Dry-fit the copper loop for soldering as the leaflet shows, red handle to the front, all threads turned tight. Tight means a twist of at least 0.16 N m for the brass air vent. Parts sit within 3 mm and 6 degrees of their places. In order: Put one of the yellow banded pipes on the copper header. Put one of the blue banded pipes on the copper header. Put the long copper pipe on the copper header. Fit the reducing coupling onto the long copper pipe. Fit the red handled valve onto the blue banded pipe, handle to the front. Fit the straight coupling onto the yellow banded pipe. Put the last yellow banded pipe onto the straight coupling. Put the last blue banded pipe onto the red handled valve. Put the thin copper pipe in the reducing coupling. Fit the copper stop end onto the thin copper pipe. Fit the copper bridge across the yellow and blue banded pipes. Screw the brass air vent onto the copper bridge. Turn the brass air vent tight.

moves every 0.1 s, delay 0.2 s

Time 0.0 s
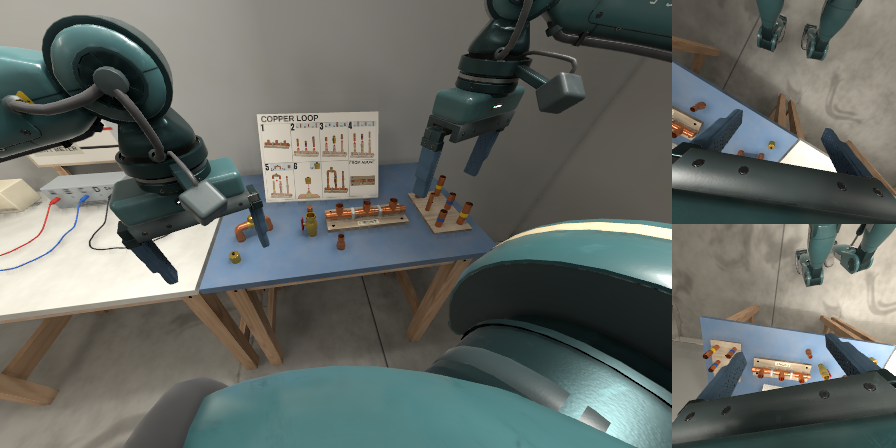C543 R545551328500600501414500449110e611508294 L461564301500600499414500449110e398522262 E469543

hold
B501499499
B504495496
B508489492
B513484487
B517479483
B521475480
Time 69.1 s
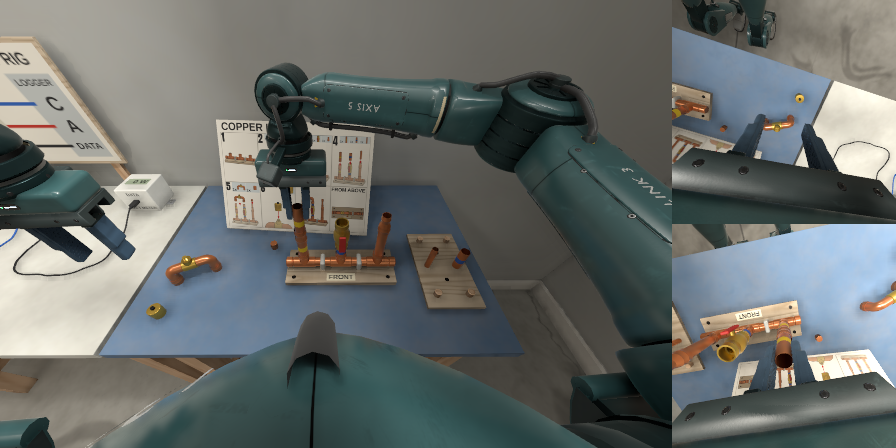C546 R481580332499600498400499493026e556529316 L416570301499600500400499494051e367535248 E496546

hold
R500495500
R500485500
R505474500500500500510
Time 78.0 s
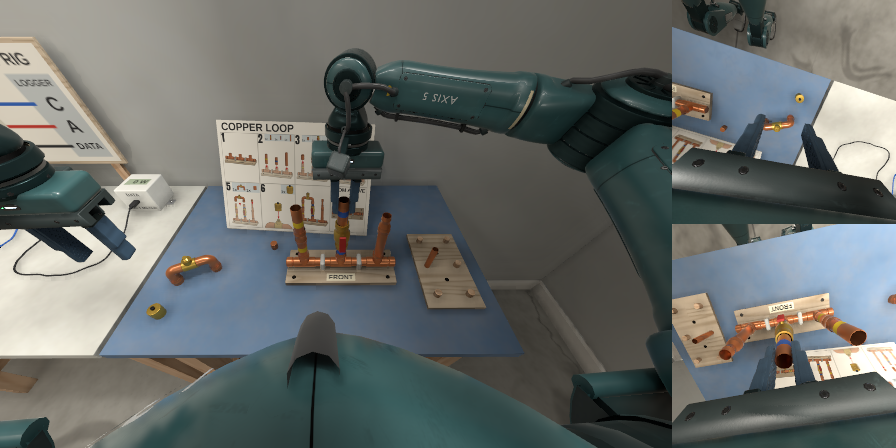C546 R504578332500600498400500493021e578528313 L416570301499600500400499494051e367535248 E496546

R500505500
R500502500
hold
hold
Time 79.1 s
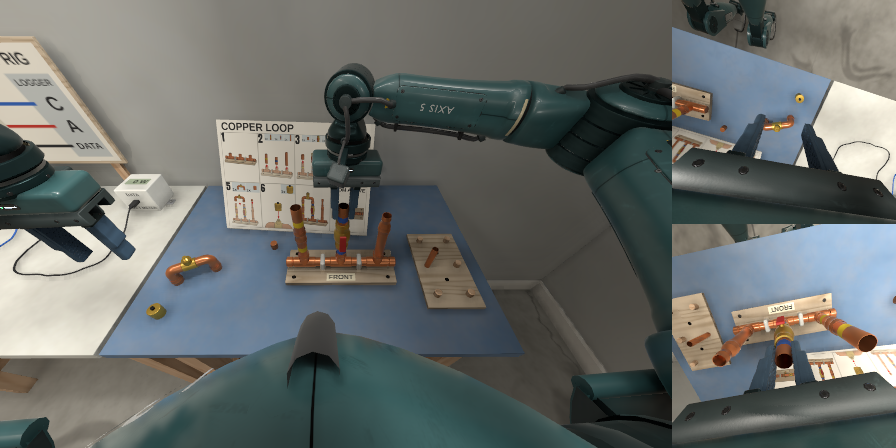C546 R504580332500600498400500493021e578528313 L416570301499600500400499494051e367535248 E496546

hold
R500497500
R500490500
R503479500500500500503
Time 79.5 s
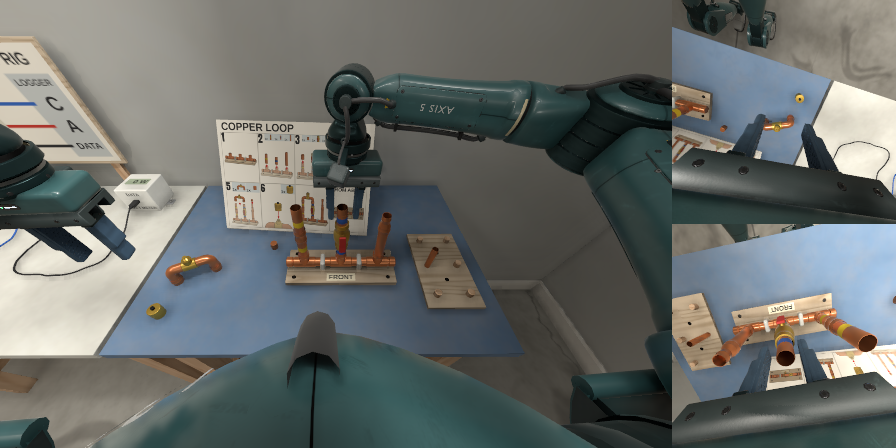C546 R504580332500600498400500493038e578528313 L416570301499600500400499494051e367535248 E496546

R508469500
R519468500
R534480500
R547495500
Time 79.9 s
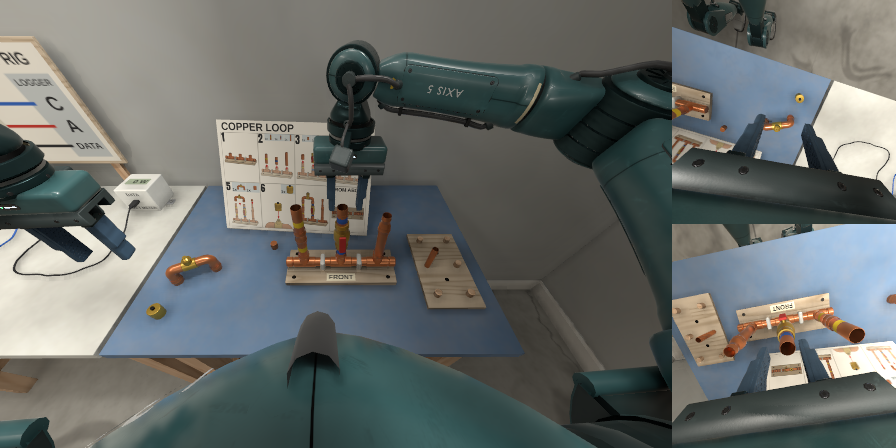C546 R508569332500600499400500494041e581524312 L416570301499600500400499494051e367535248 E496546

R553505500500500500500
R553510499501500500500e546507476
R551512499
R550514500
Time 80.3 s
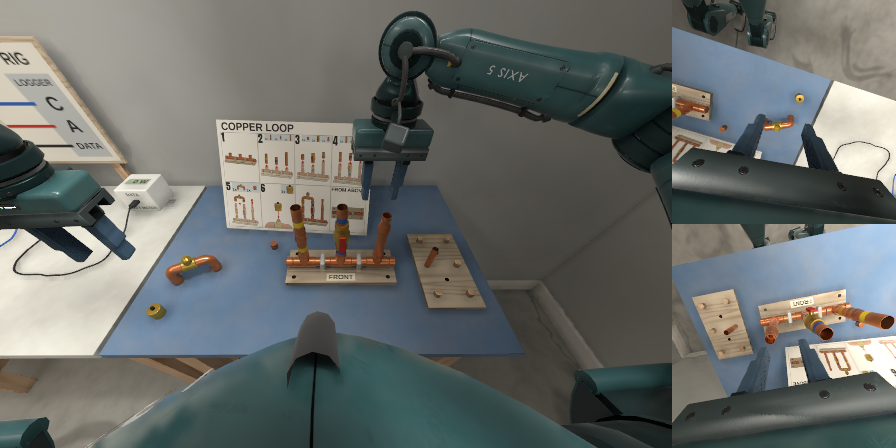C546 R525569332499600499400499494041e598526304 L416570301499600500400499494051e367535248 E496546

R550519500500500499500
R546526500501501499500
R540534499
R531539500
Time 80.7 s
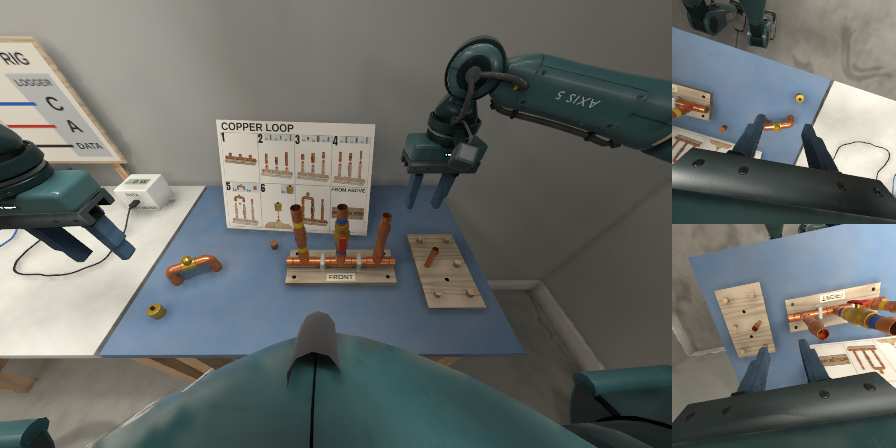C546 R548577332500600500400500494041e613531292 L416570301499600500400499494051e367535248 E496546

R521543500
R512542500e507512492
R505533500501500499500e503508497
R502523500e500505500
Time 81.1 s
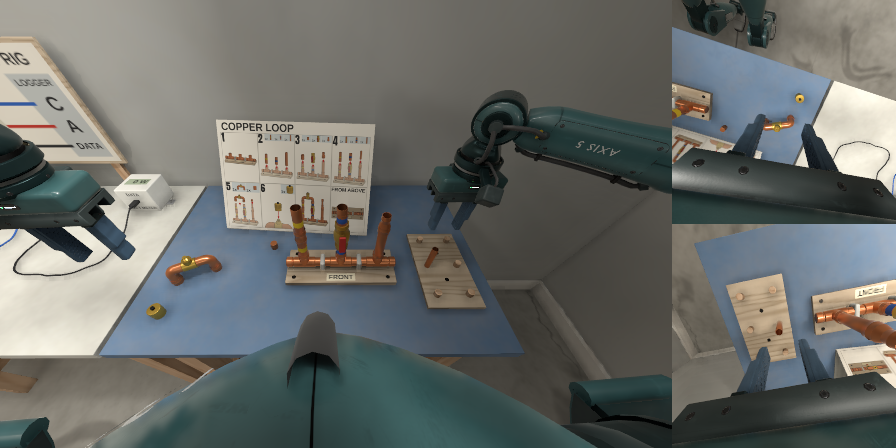C546 R558592331499600499400499494041e619538286 L416570301499600500400499494051e367534248 E496546

R500513500
R500506500
L500500500
hold
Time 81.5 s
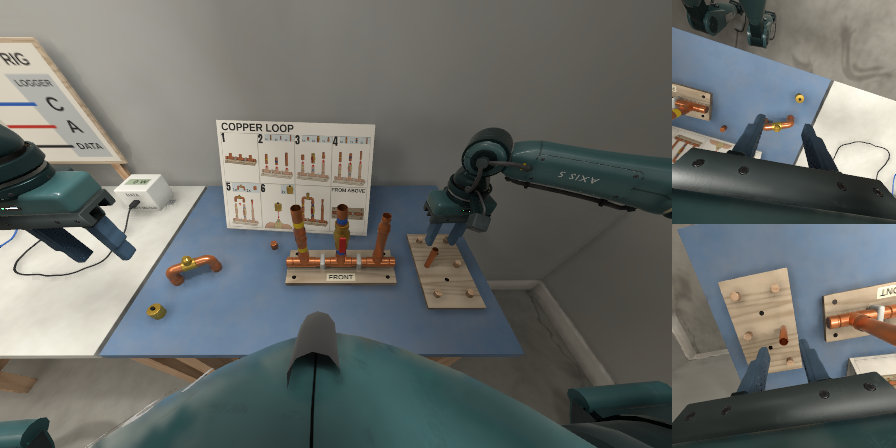C546 R558601331500600500400500494041e619540286 L416570301499600500400499494051e367535248 E496546

hold
R500507500500500500495
R500515500500500500492
R500522500
R500525500500500500492
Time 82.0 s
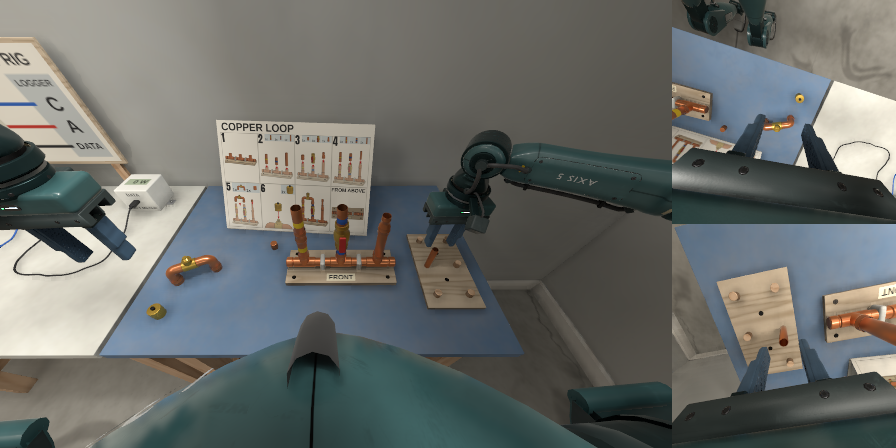C546 R558603332500600500400500494034e619541286 L416570301499600500400499494051e367535248 E496546

R500522500
R500515500
R500507500
hold
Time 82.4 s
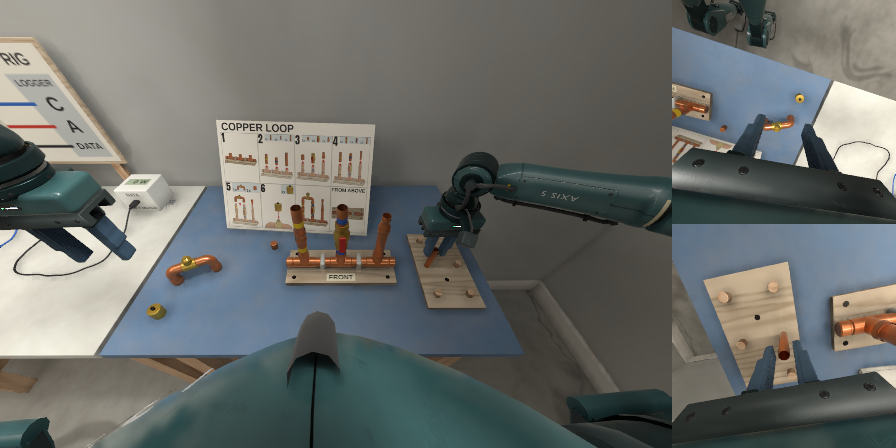C546 R558612332500600500400500493025e618544286 L416570301499600500400499494051e367535248 E496546

hold
R500500500500500500475
hold
hold
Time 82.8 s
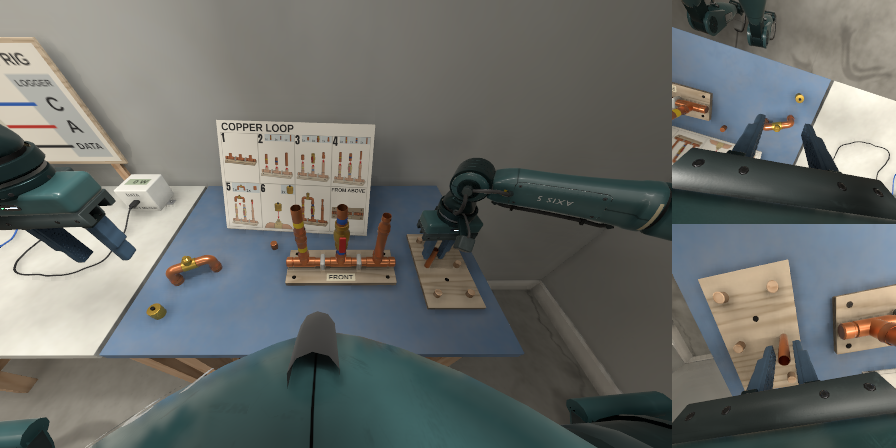C546 R558613331500600500400500493016e618544287 L416570301499600500400499494051e367535248 E496546

hold
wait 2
R500493500
R500484500
R498474500
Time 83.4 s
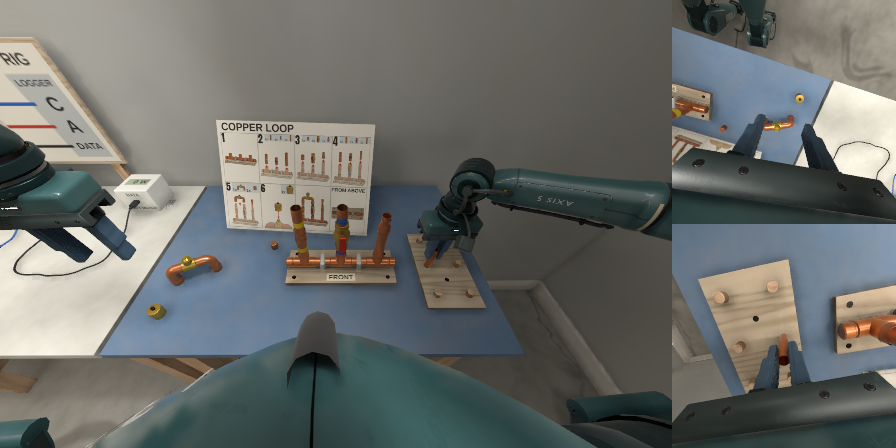C546 R558613331500600500400500493014e618544286 L416570301499600500400499494051e367535248 E496546

R495468500
R487461500
R480456501
R475455501e486482516
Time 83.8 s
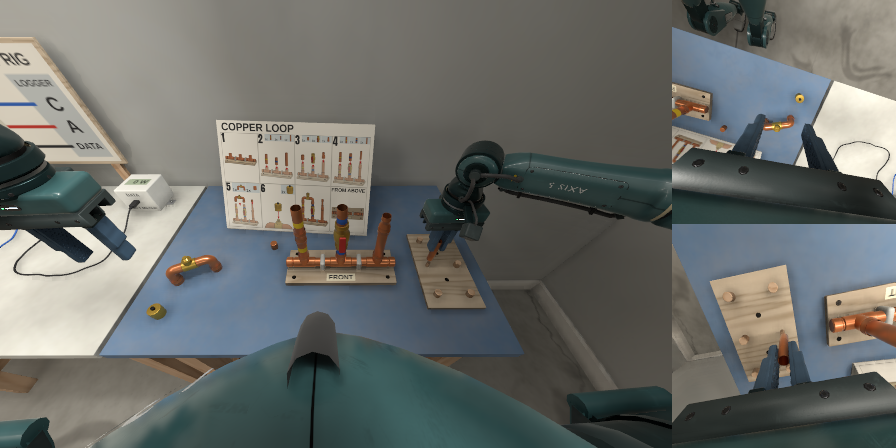C546 R557602332500600500400500494014e618540287 L416570301499600500400499494051e367535248 E496546

R473456501499500501500e482480518
R472456501e480479518
R472457501
R472457501500499500500
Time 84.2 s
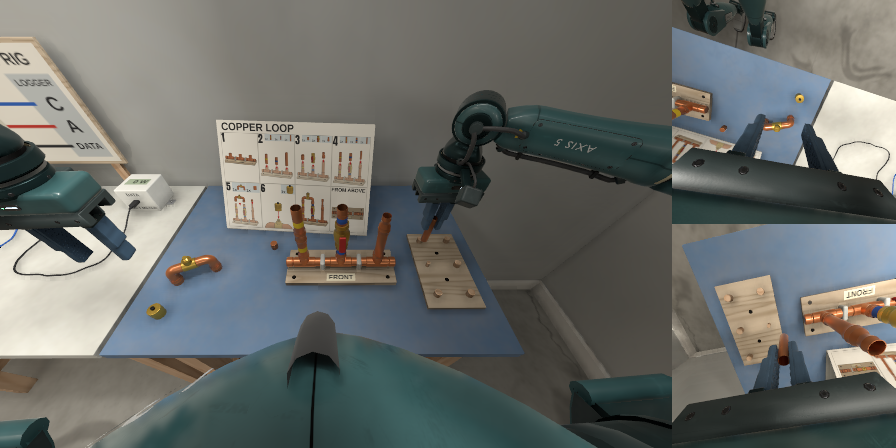C546 R547583332500600500400500494014e611532294 L416570301499600500400499494051e367535248 E496546

R471458501
R471460501
R473466501
R480482501
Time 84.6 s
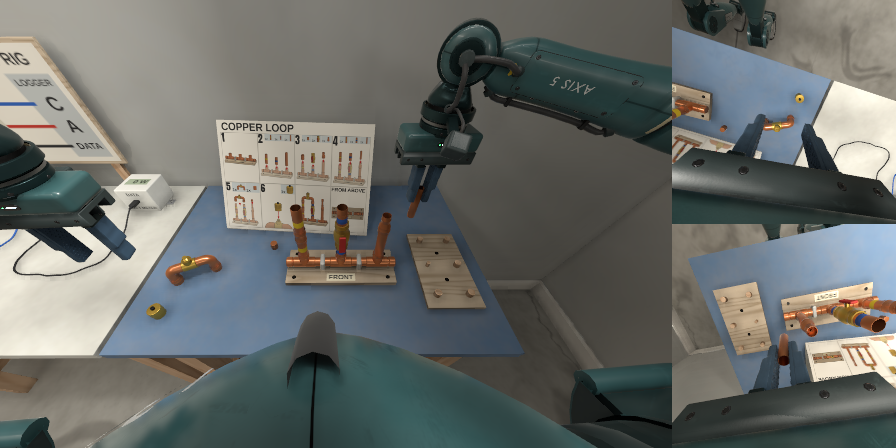C546 R535565332500600500400500494014e601524301 L416570301499600500400499494051e367535248 E496546

R487499501
R494508500
R498509500
R500507500
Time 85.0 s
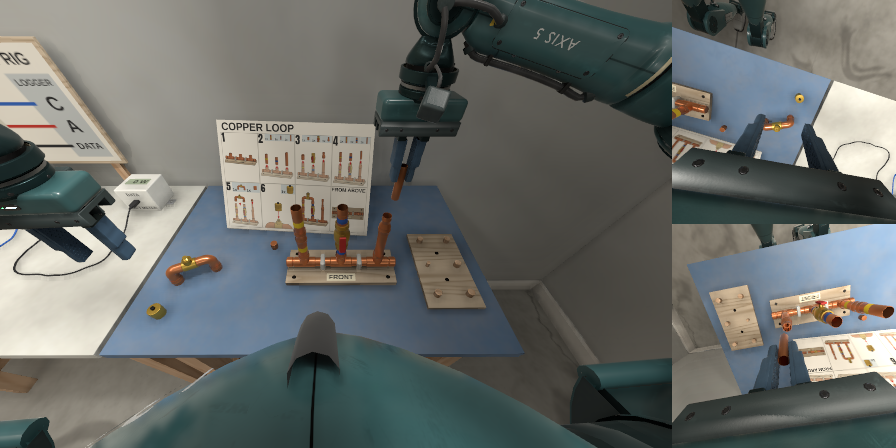C546 R527559333500600500400500494014e596522304 L416570301499600500400499494051e367535248 E496546

R500505500
hold
hold
hold
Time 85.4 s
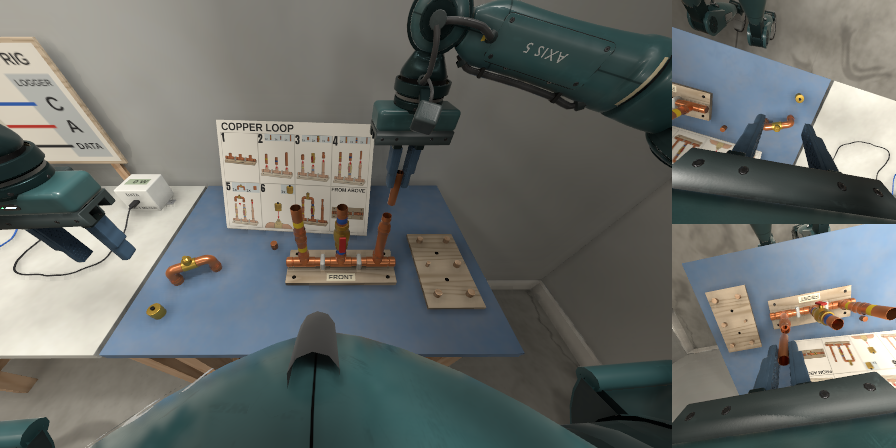C546 R527562333500600500400500494014e596523304 L416570301499600500400499494051e367535248 E496546

R499504499499500500500
R498509498498500501500
R498512498498500501500
R499511499
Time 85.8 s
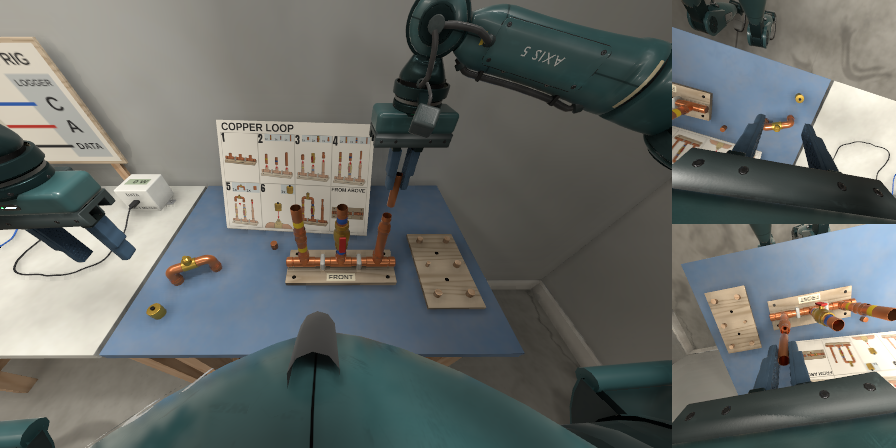C546 R526564332500600499400500494014e596524305 L416570301499600500400499494051e367535248 E496546

R500511500499500500500
R500512500e501502500
R500512500
R500511500
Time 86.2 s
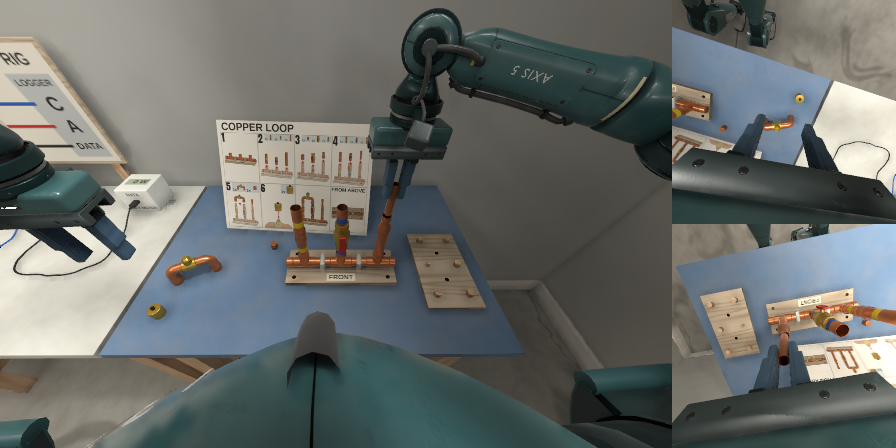C546 R526569332499600497400499494014e597526305 L416570301499600500400499494051e367535248 E496546

R500510500
R500508500
R500505500
hold
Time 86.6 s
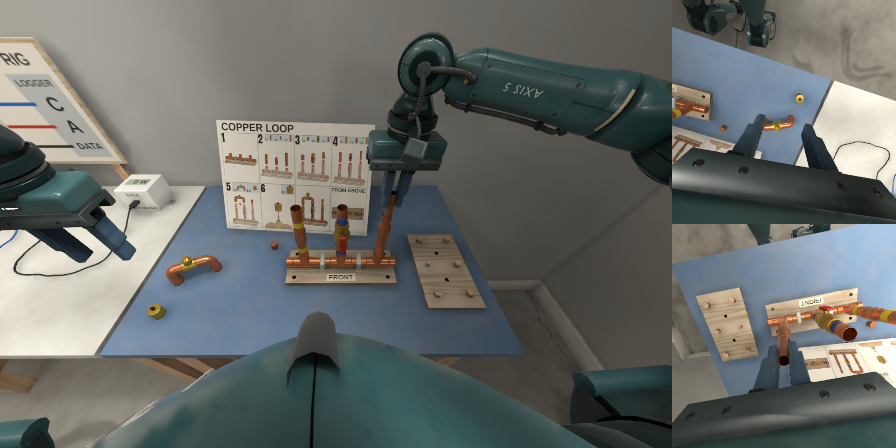C546 R526573332499600497400499494014e597527305 L416570301499600500400499494051e367535248 E496546

hold
R500500500
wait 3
R500500500500500500517 L506505507501500500493
R500499500 L513511515
R500492501 L521518524502500500500
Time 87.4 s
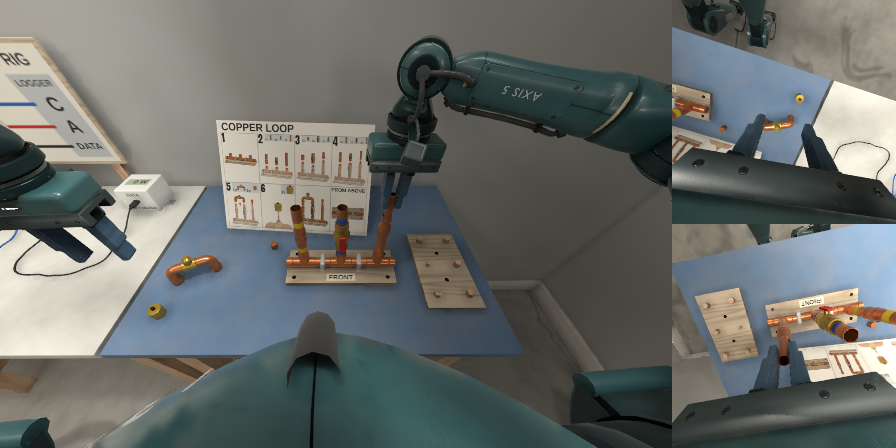C546 R526573332499600497400499494014e597528305 L416571301499600500400499493051e367535249 E496546

R501483500500500500527 L527522531504500500500
R506471498 L531526536505500500500
R514466495 L533527538506500500500
R529473489501500500500 L534528539507500500500
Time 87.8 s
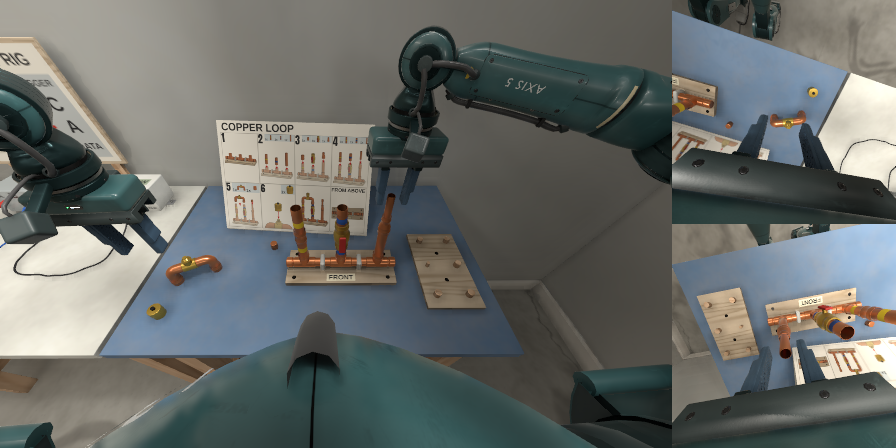C546 R527568332499600497400499494044e597525304 L425579312499600504400499494044e371536262 E496546

R542488484 L533528539507500500500
R550499481 L534528539507500500500e524508537
R550505481 L534527539507500500500e526507536
R550507481501500499500e537509461 L533528539507500500500
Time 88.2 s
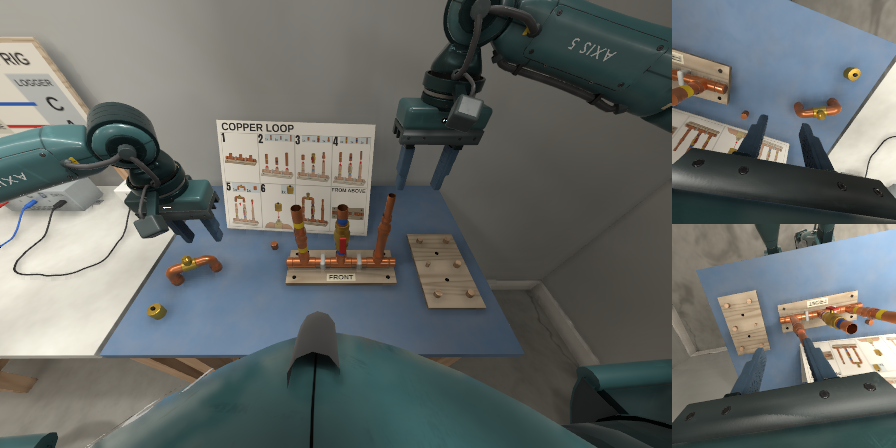C546 R540559327499600499400499494051e609525295 L439591327499599512400499493044e380539279 E496546

R550507481e535510458 L532529538506500500500
R549507481e532512456 L529532535506500500500
R549509481500500500500e527515455 L524536528505500500500
R546511482501500499500e523513454 L514533517
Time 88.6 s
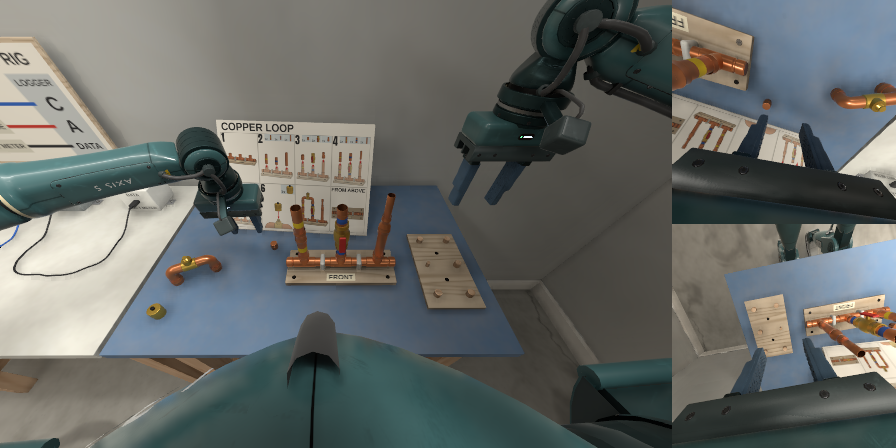C546 R561562319499600499400499494051e624530277 L453603343498598520400499494044e393544292 E496546

R541515484 L505526507
R529517489 L500516502501500500500
R516517494 L500509501
R507511497
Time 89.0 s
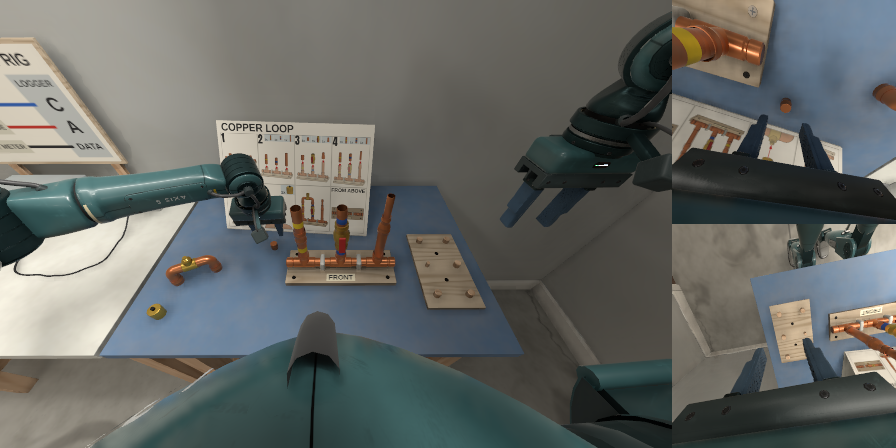C546 R579567312500600500400500494051e632535260 L458615349498597523400499494044e397549295 E496546

hold
R500500500
hold
L500501500500500500495
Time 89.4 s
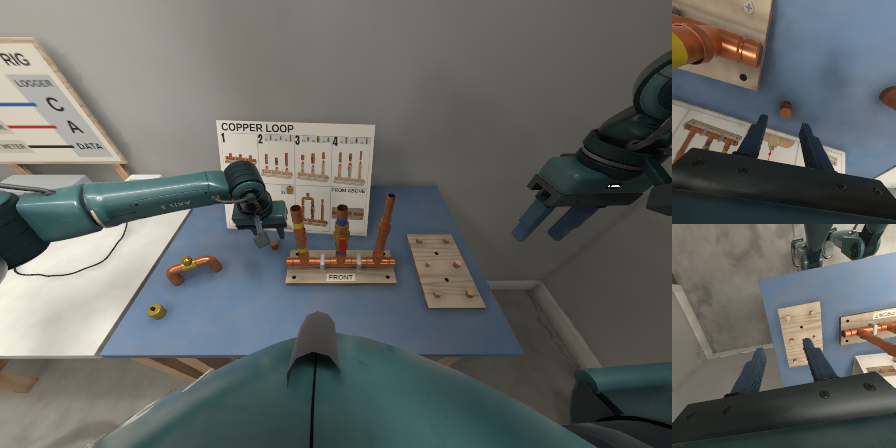C546 R581571311500600500400500493051e632536258 L458617349498597524400499494044e397549295 E496546

L499506499
L499512499500500500494
L499517499
L500518500500500500492
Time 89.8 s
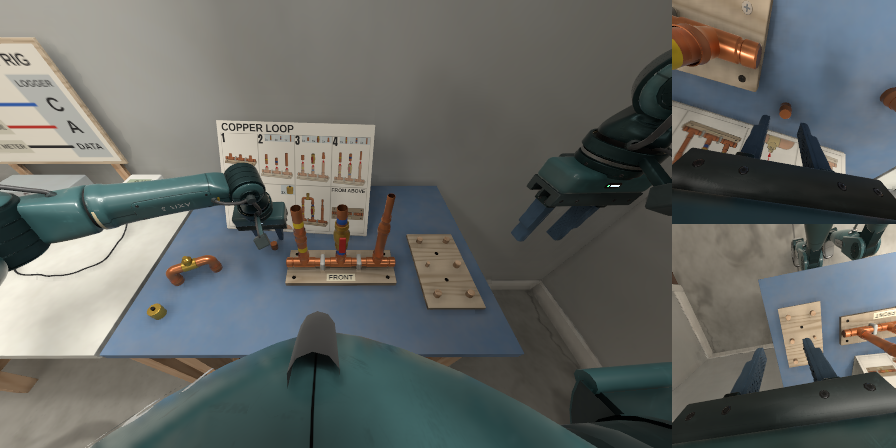C546 R581571311500600500400500494051e632536258 L457620349498597524400499494037e397550294 E496546

L500516500
L500511500
L500505500
L500502500
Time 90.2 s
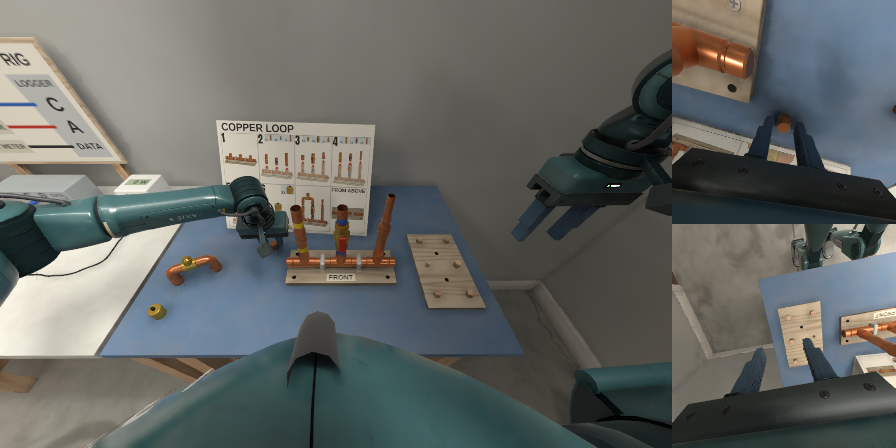C546 R581571311500600500400500494051e632536258 L457626348498597524400499494029e398553294 E496546

hold
L500500500500500500471
hold
hold
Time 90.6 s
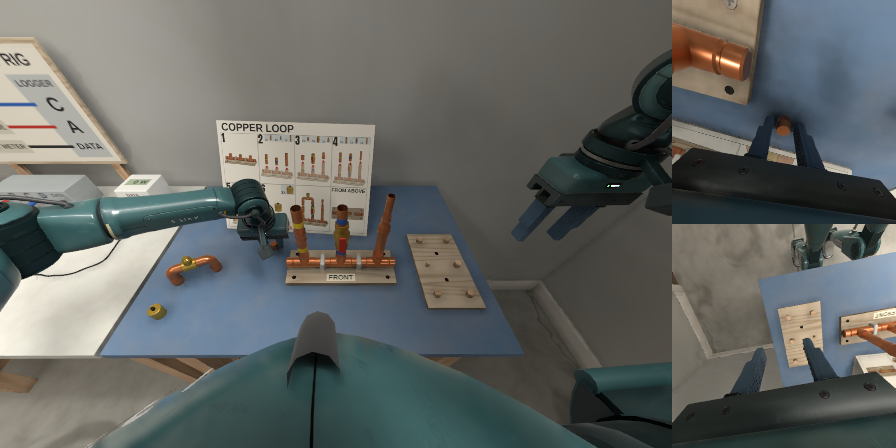C546 R581571311500600500400500494051e632536258 L457626348498597524400499494028e398554294 E496546

hold
hold
hold
L500490500500501500500
L500479500500502500500
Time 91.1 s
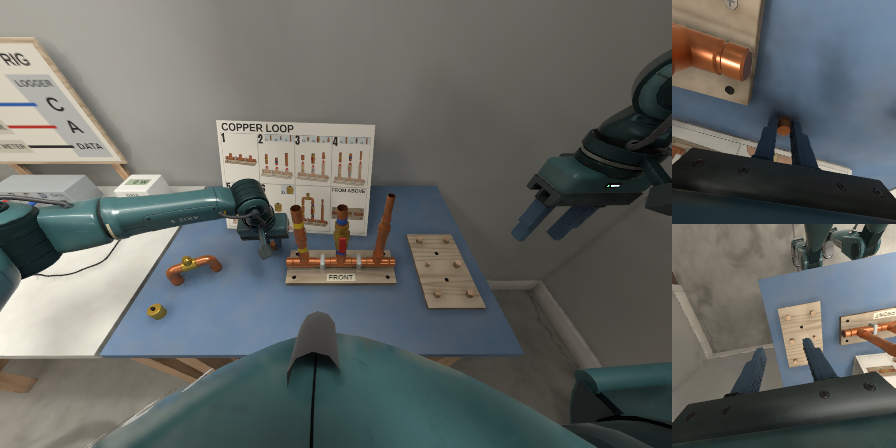C546 R581571311500600500400500494051e632536258 L457626348498597524400499494019e398554294 E496546

L502464499500505500500
L505455498500507500500
L508449498500509500500
L511448497500510500500
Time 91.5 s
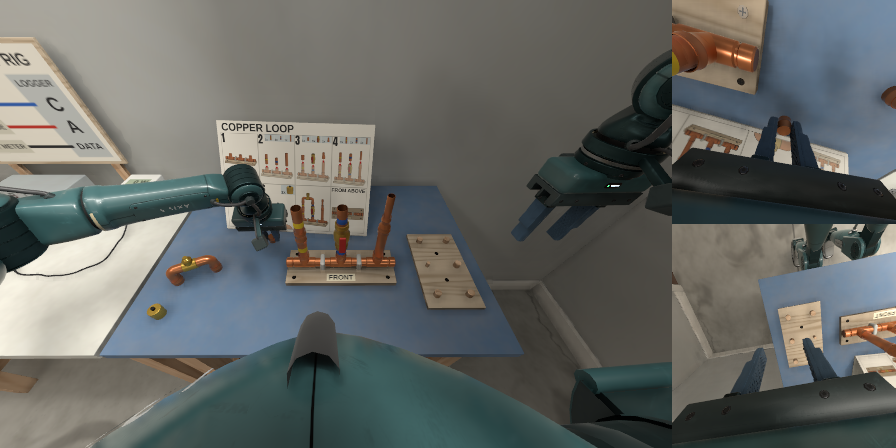C546 R581571311500600500400500494051e632536258 L458613348500597524400500500019e396548294 E496546

L516447496500512500500
L521449494500512501500
L528452493500513501500
L533457492499513500500
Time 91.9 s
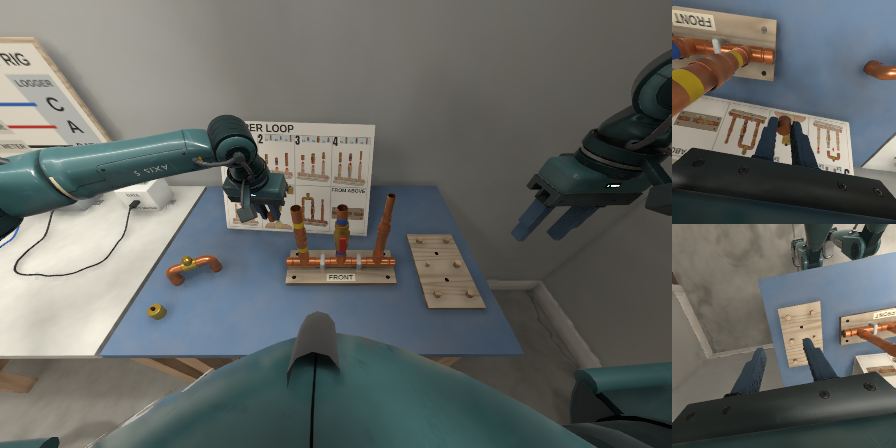C546 R581571311500600500400500494051e632536258 L466588346504597524402499518019e398538296 E496546

L538462491499513500500
L542467490500513500500
L546471488500514500500
L548473488500514500500
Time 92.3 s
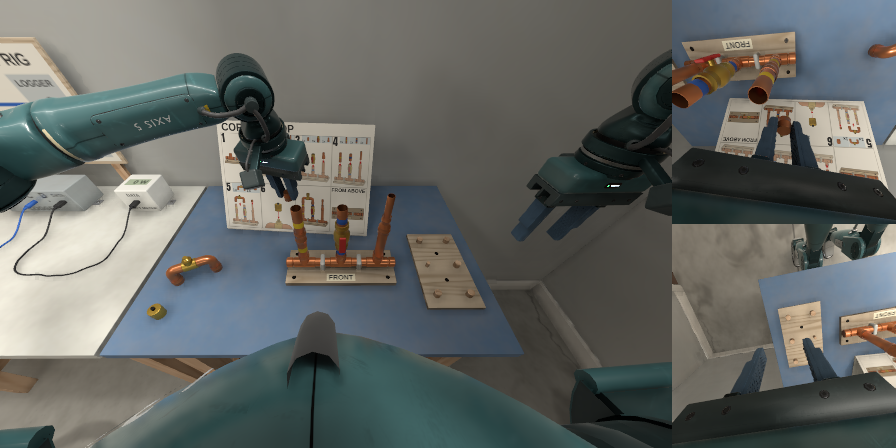C546 R581571311500600500400500494051e632536258 L480574343508597523406499535019e408530301 E496546

L548474488500513500500
L548474488500512500500
L548474488500512500500
L548475488500511500500
